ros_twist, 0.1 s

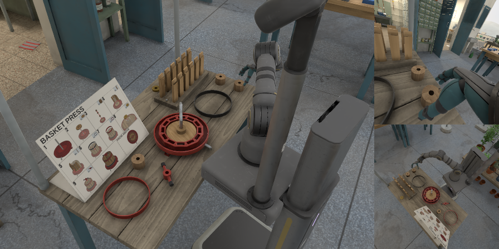R 427 -422 83, 33 38 -86, 75 -66 0, 73, tips 12 -4 105, 18 82 106, 3 82 106. Base. Camera -308 763 1108, 49 -52 -70, -73 -69 0

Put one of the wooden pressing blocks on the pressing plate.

twist: {linear: {x: -0.004, y: -0.020, z: -0.008}, angular: {x: 0.04, y: 0.04, z: -0.11}}
gripper: {position: 0.073}
thumb: {thumb_x: 0.000, thumb_y: 0.000, thumb_z: 0.000}
index: {index_x: 0.000, index_y: 0.000, index_z: 0.000}
middle: {middle_x: 0.000, middle_y: 0.000, middle_z: 0.000}
cmd_vel: {linear: {x: 0.000, y: 0.000}, angular: {z: 0.00}}
